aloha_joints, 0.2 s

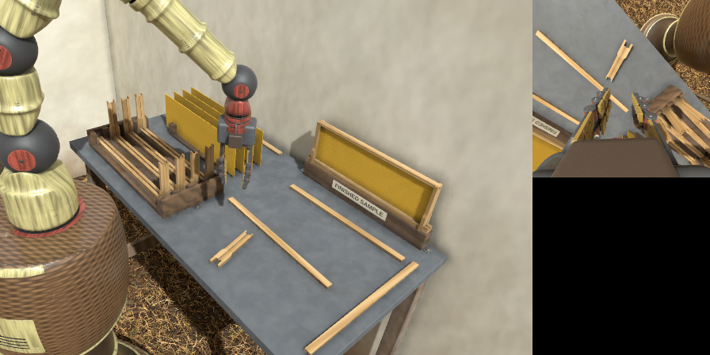R joints 67 1 26 107 6 45 101, 237 -428 213, 7 1 -100, -15 99 0, 43. Torso joints 265. Base. Camera -699 -638 895, 81 11 -58, 19 -98 8
[1.162, 0.024, 0.448, 1.872, 0.097, 0.784, 1.764, 0.33, 0.265, 0.000, 0.000, 0.000]

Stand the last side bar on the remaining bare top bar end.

[1.168, 0.053, 0.459, 1.859, 0.053, 0.749, 2.014, 0.33, 0.265, 0.000, 0.000, 0.000]
